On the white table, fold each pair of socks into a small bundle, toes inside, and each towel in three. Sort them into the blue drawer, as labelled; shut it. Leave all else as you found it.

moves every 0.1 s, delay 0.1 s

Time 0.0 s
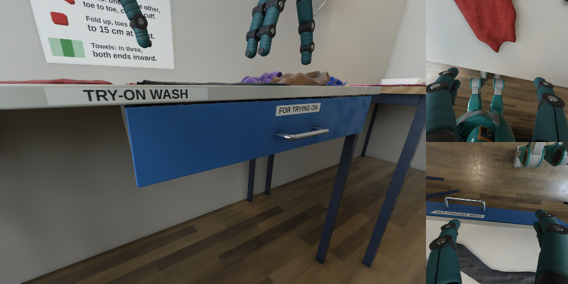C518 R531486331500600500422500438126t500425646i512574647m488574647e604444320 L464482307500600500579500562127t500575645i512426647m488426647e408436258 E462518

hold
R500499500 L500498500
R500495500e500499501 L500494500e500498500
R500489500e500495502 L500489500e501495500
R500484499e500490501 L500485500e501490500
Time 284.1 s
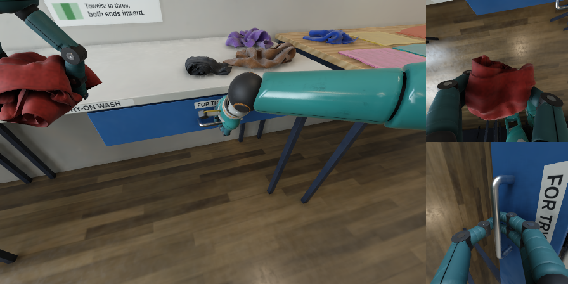C543 R509584364483577562480436574000t500494644i512504645m488504646e577518285 L446527307500600500600500508047t500536645i512473647m488473646e394461253 E486543

hold
Rt500519489i500485493m500485492 L500499499
R501496496
R502496492
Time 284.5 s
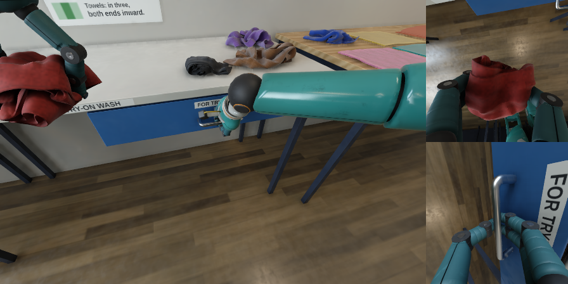C543 R509585363483577562480436574000t500495643i512503645m488503645e577518285 L446527307500600500600500508047t500536645i512473647m488473646e393461253 E486543

R503497488
R504496485
R505496483
R505496482
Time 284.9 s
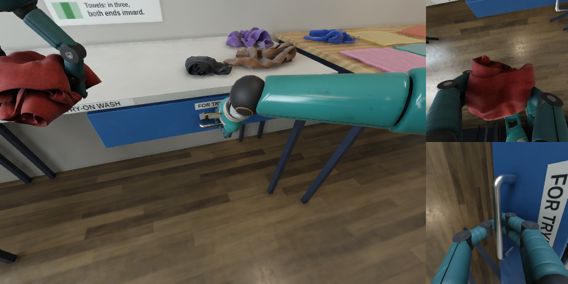C543 R510585360483577562480436574000t500496643i512503646m488504645e580519283 L446527307500600500600500508047t500536645i512473647m488473646e394461253 E486543

R505496481
R506496480
R506496478
R507496477
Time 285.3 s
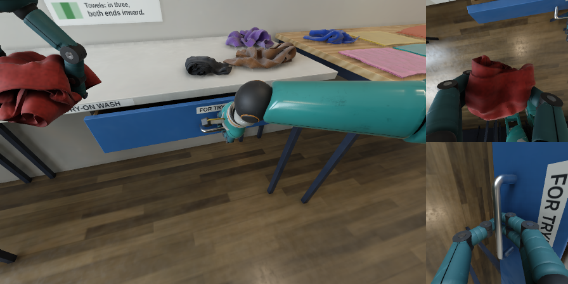C543 R512585354483577562480436574000t500496643i512503646m488504645e584521280 L446527307500600500600500508047t500536645i512473647m488473646e394461253 E486543

R507496477
R507496478
R506496478
R506496478
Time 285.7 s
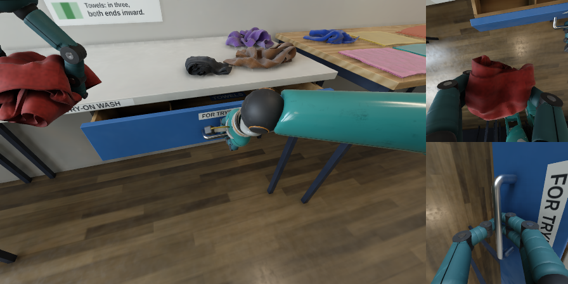C543 R514585346483577562480436574000t500496643i512503646m488504645e589523277 L446527307500600500600500508047t500536645i512473647m488473646e394461253 E486543

R506496479
R506496481
R505496483
R505496484
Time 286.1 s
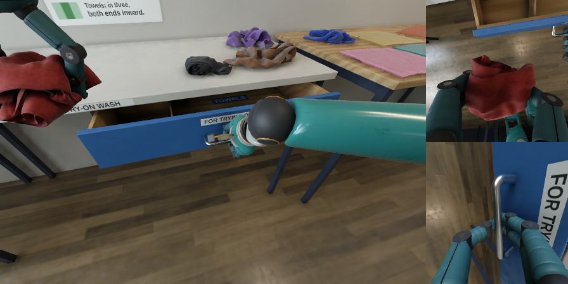C543 R516585340483577562480436574000t500496643i512503646m488504645e592524274 L446527307500600500600500508047t500536645i512473647m488473646e394461253 E486543

R505496484
R505496485
hold
R503496493
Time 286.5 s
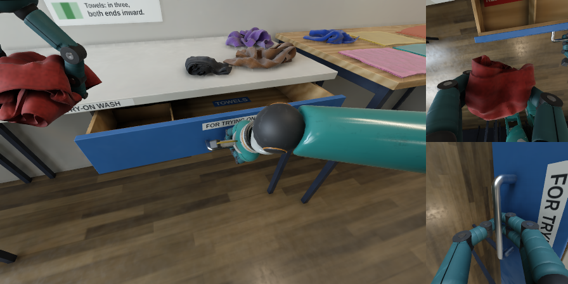C543 R517585336483577562480436574000t500496643i512503646m488504645e594525272 L446527307500600500600500508047t500536645i512473647m488473646e394461253 E486543

hold
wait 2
R503496491
R504496487
R505495483
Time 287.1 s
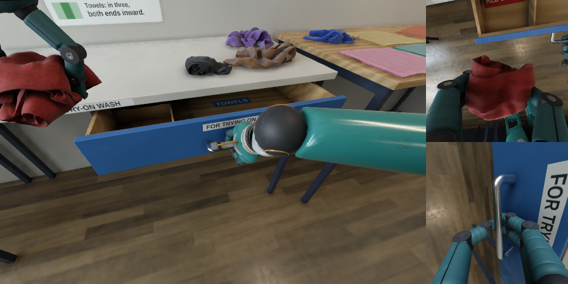C543 R517585334483577562480436574000t500496643i512503646m488504645e595525271 L446527307500600500600500508047t500536645i512473647m488473646e394461253 E486543

R506495482
R506495480
R506495479
R507495477
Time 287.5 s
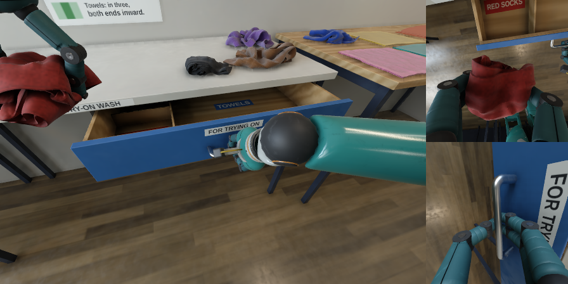C543 R519585329483577562480436574000t500496644i512503646m488504645e598527267 L446527307500600500600500508047t500536645i512473647m488473646e394461253 E486543

R507496476
R507496474
R508495473
R508495473
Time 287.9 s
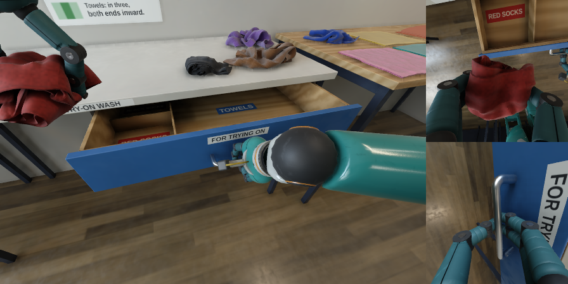C543 R521585320483577562480436574000t500496643i512503646m488504645e602528262 L446527307500600500600500508047t500536645i512473647m488473646e394461253 E486543

R507495473501501500500
R507496473
R507496474
R507495476
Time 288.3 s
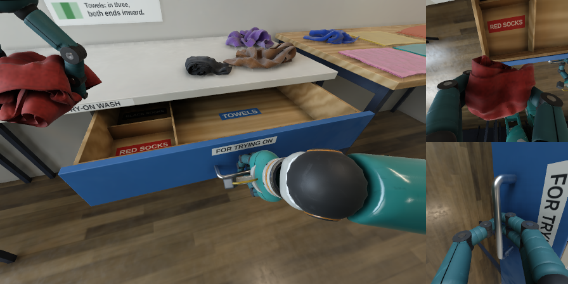C543 R524585310483576562480435574000t500496644i512503646m488504646e605530256 L446527307500600500600500508047t500536645i512473647m488473646e394461253 E486543

R506496477
R505496479
R505496480
R505496481
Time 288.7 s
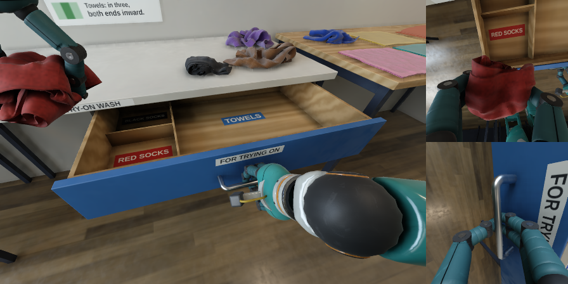C543 R525585305484576562480435574000t500496643i512503646m488504646e607530252 L446527307500600500600500508047t500536645i512473647m488473646e394461253 E486543

R504496483
R503496487
hold
hold
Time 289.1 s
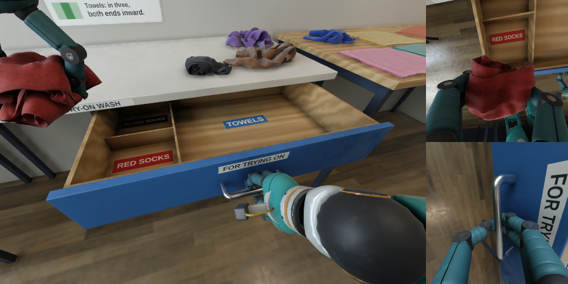C543 R526585301484576562480435574000t500496643i512503646m488504646e608531250 L446527307500600500600500508047t500536645i512473647m488473646e394461253 E486543

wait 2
R501496493
R502496491
R503496488
R503496487
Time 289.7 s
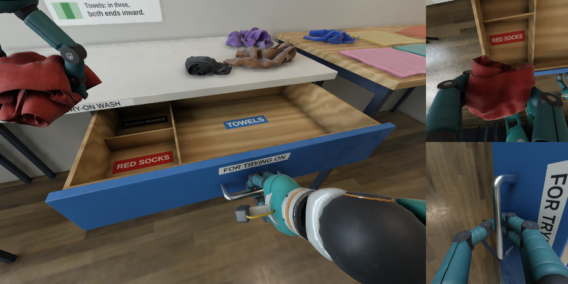C543 R527585300484576562480435574000t500496643i512503646m488504646e609531249 L446527307500600500600500508047t500536645i512473647m488473646e394461253 E486543

R503496488
R502496489
R502496488
R503496488
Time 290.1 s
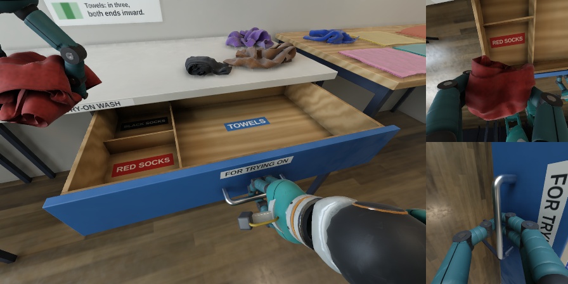C543 R527585297484576563480435574000t500496643i512503646m488504646e609531247 L446527307500600500600500508047t500536645i512473647m488473646e394461253 E486543

R503496488
R503496488
R503496488
R503496488
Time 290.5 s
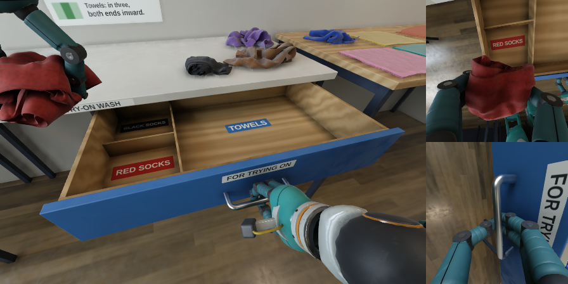C543 R528585295483576562480435574000t500496643i512503646m488504646e610531246 L446527307500600500600500508047t500536645i512473647m488473646e394461253 E486543

R502496488
R502496488
R503496488
R503496488
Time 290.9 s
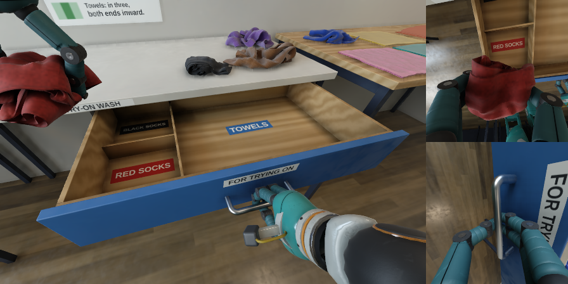C543 R529585292483576562480435574000t500496643i512503646m488504646e611531244 L446527307500600500600500508047t500536645i512473647m488473646e394461253 E486543

R502496488e504498496
R502496488e504498496
R503496488e504499495
R503496487e504500494
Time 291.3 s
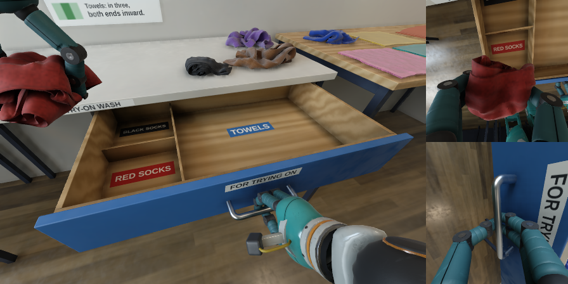C543 R529585290483576562480435574000t500496643i512503646m488504646e612531243 L446527307500600500600500508047t500536645i512473647m488473646e394461253 E486543

R503496487e504500494
R502496488e504499493
R502496488e503499493
R502496488e504499494
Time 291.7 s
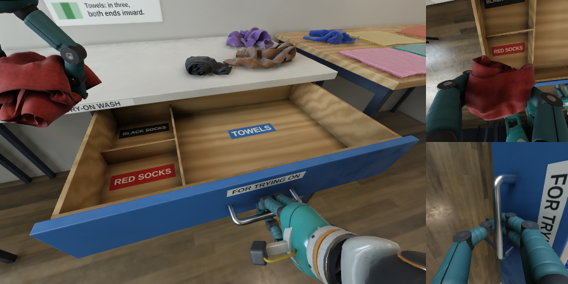C543 R530585287484576563480435574000t500496643i512503646m488504646e613531241 L446527307500600500600500508047t500536645i512473647m488473646e394461253 E486543

R502496488
R503496488
R503496487
R502496487
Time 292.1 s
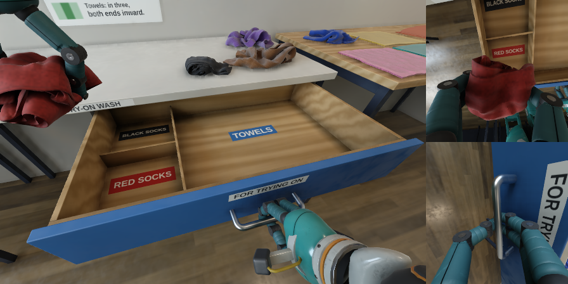C543 R531585285483576562480435574000t500496643i512503646m488504646e613531240 L446527307500600500600500508047t500536645i512473647m488473646e394461253 E486543

R502496488
R502496488
R502496488
R502496488
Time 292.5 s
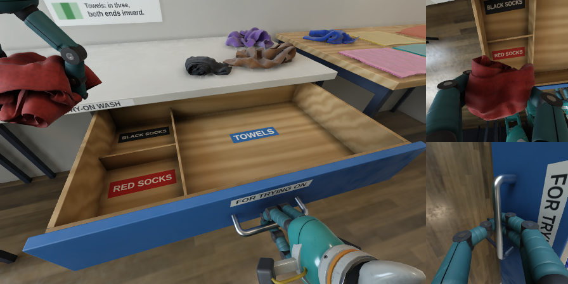C543 R531585283483576562480435574000t500496643i512503646m488504646e614531238 L446527307500600500600500508047t500536645i512473647m488473646e394461253 E486543

R502496488
R503496487
R503496487
R502496488
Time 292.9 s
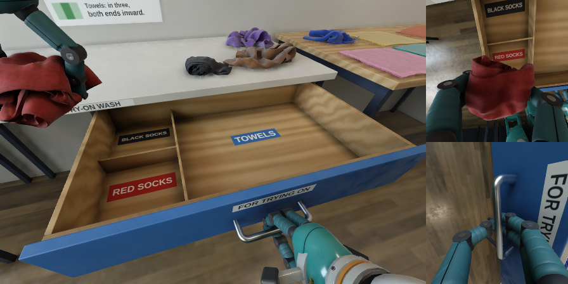C543 R532585280483576562480435574000t500496643i512503646m488504646e615531236 L446527307500600500600500508047t500536645i512473647m488473646e394461253 E486543

R502496488
R502496487
R502496487
R502496487
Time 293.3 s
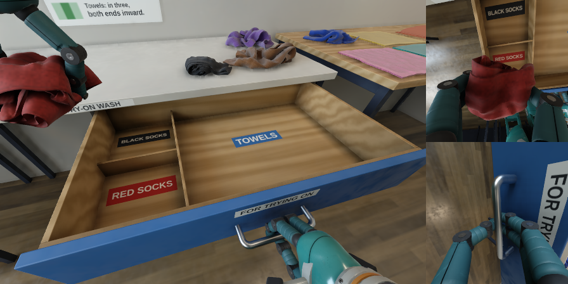C543 R533585278483576562480435574000t500496643i512503646m488504646e615531234 L446527307500600500600500508047t500536645i512473647m488473646e394461253 E486543

R502496488
R502496488
R502496487e503498495
R502496487e503498495
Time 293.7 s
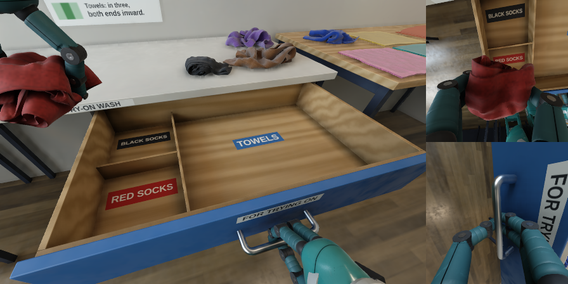C543 R533585275483576562480435574000t500496643i512503646m488504646e616530233 L446527307500600500600500508047t500536645i512473647m488473646e394461253 E486543

R502496487e503499494
R502496487e503499493
R502496489e503499494
Re502499496
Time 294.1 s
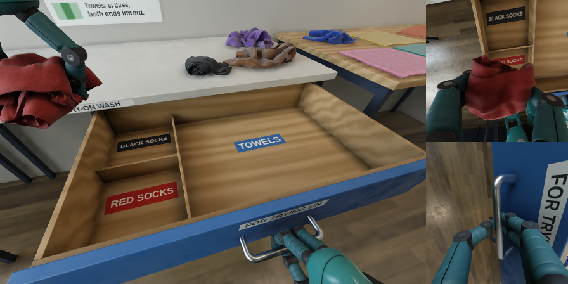C543 R534585273483576562480435574000t500496643i512503646m488504646e617530232 L446527307500600500600500508047t500536645i512473647m488473646e394461253 E486543

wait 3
Rt500517490i500486492m500485492
R500495494t500508496i500493497m500493497
Rt500499500i500501500m500501500
R500494495t500498500i500502500m500502500
R500495495t500498499i500502499m500502499
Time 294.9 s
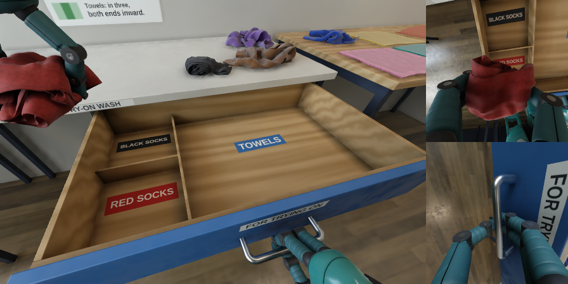C543 R534585273484576562480436574000t500494644i512505646m488506647e617530232 L446527307500600500600500508047t500536645i512473647m488473646e394461253 E486543

Rt500498499i500502499m500502499
Rt500491500i500509499m500508499
Rt500488500i500511499m500510499
Rt500488501i500511499m500510499
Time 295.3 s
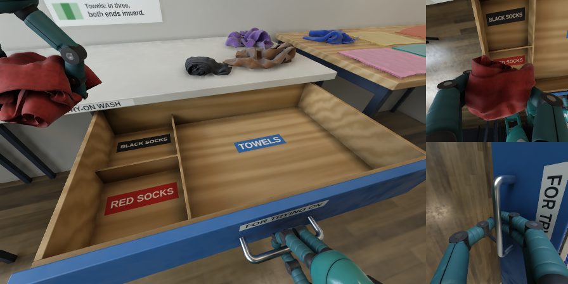C543 R534584272483576562480436574008t500487644i512512646m488513647e617530231 L446527307500600500600500508047t500536645i512473647m488473646e394461253 E486543

Rt500495501i500506500m500506500
Rt500500501i500501501m500501501
Ri500498501
Rm500498500
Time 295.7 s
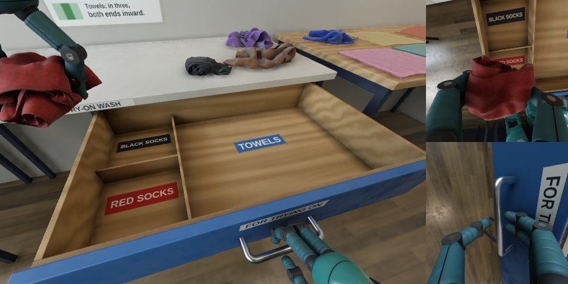C543 R534584272483576562480436574021t500481646i512519647m488519647e617530231 L446527307500600500600500508047t500536645i512473647m488473646e394461253 E486543

R501498499
R503493493501501500500m500499500 L501501499
R505488488501500500500 L503502498500501501500
R504489489498498499500 L503502497
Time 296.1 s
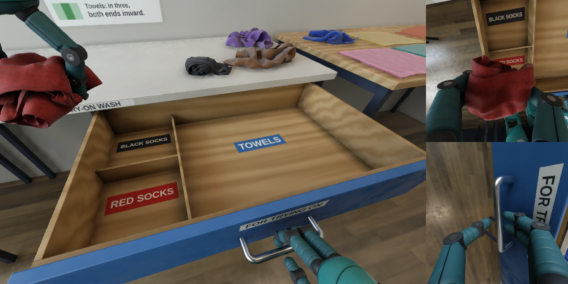C543 R535581269483576563480435573020t500481646i512518647m488518647e619529229 L447528306500600500600500507047t500536645i512473647m488473646e394461253 E486543

R504492494496496497500 L503502498
R504495497494495496500 L502502499
R504496498493494496500 L502502498500499501500
R504496499493493496500e506491519 L502502498
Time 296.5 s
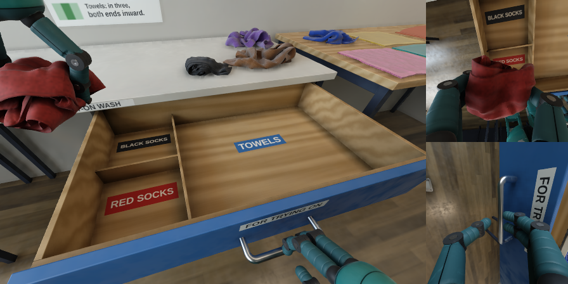C543 R537578267483582555472442577020t500481646i512518647m488518647e621527233 L448529305499600500600501508047t500536645i512473647m488473646e394462254 E486543

R505497499493493496500 L502502498
R506497499492493496500 L502502498
R506497499492493496500 L502503498500499501500
R507498500491492495500 L502503499
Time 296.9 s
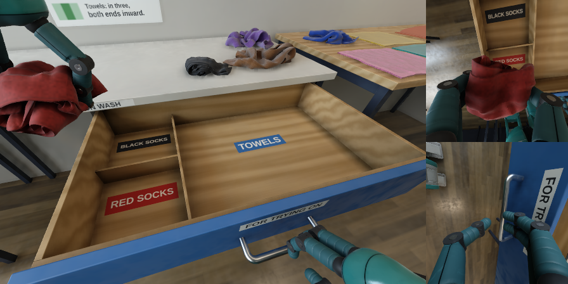C543 R540577266483589542459455579020t500481646i512518647m488518647e623522240 L449530305498600500600502509047t500536645i512473647m488473646e395462254 E486543

R508498501491492495500 L502502499
R509497501491492495500 L501502498499500501500
R510498501490491495500 L501503498499499501500
R510498502490490494500 L502503498500499501500
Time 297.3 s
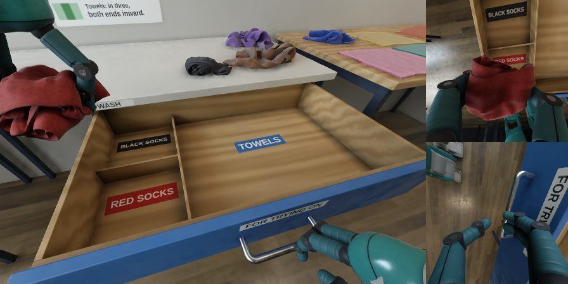C543 R544576267486595527445470578020t500481646i512518647m488518647e626516249 L449531304496600499599504510047t500536645i512473647m488473646e395463255 E486543

R510498503489490494500 L502503498500499501500
R511497503489490494500 L502504498
R512496504489490494500 L502504498500499501500
R512495504490488495500 L503504497500499502500
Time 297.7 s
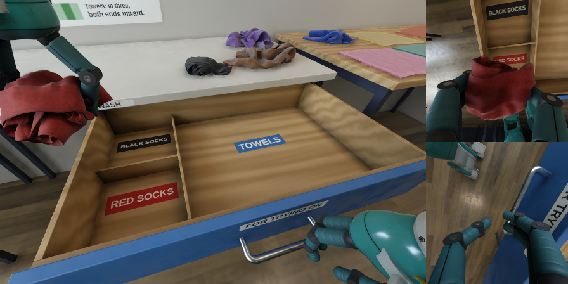C543 R548575267492599512434485573020t500481646i512518647m488518647e627508258 L450533303495600499599505511047t500536645i512473647m488473646e396463255 E486543

R512494504492485497500 L504504497500499502500
R514493506493484499500 L504505497500499502500
R515492507494483500500e509468512 L504505496500499503500
R515491509494483500500e509468510 L504506496
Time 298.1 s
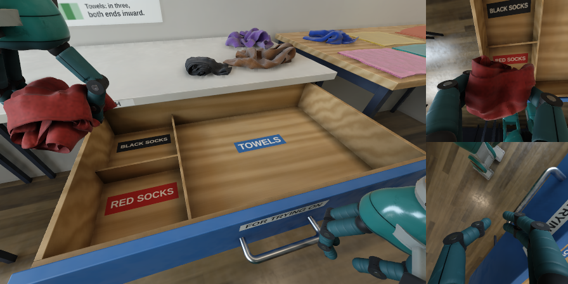C543 R554572270493600500418495557020t500481646i512518647m488518647e630497264 L452535302491600499599509512047t500536645i512473647m488473646e398464257 E486543

R516490510494483500500e507471507 L504506497500500502500
R516488511495483500500 L505507496499499502500
R515486512495482500500 L505508496499499503500
R515484514494483500500 L505508496500499503500
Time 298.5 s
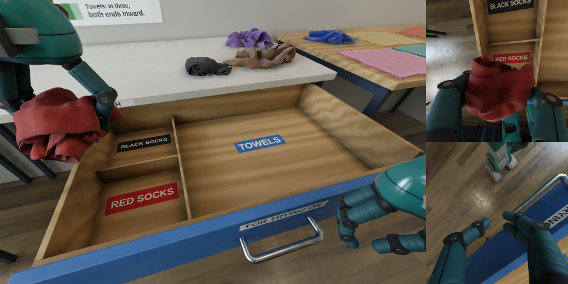C543 R561567274495599490406498534020t500481646i512518647m488518647e633485266 L454538300488599498598512513047t500536645i512473647m488473646e400466258 E486543

R514483514494483500500 L506510495500499502500
R513478517494484500500 L506514493499498503500
R512473521494485500500 L507516493499498505500
R508471524494487501500 L508517494500498505500
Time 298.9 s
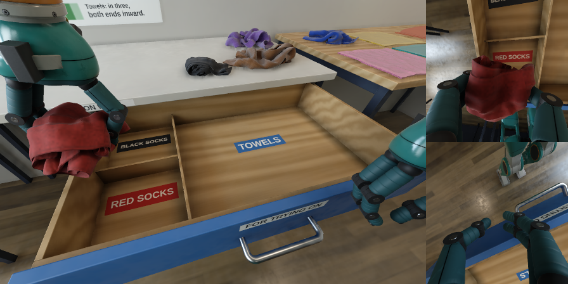C543 R567557282498598480401500512020t500481646i512518647m488518647e634475269 L456543297483598497597518515047t500536645i512473647m488473646e403469261 E486543

R502472525496490501500 L507518495500498505500
R498474525500495500500 L505517496499498505500
R495477525504500499500 L504516497499498504500
R493481524506502499500 L503514497499499504500
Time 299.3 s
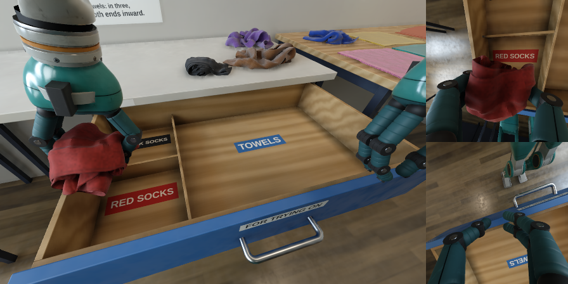C543 R566546293499598479400500503020t500481646i512518647m488518647e631471272 L458551295476597495595524518047t500536645i512473647m488473646e409473264 E486543

R492482524506502499500 L503513497499499504500
R493484524505502499500 L503512498500499503500
R492485524505502500500 L502511499500499503500
R491487524505501500500 L502510499499499503500
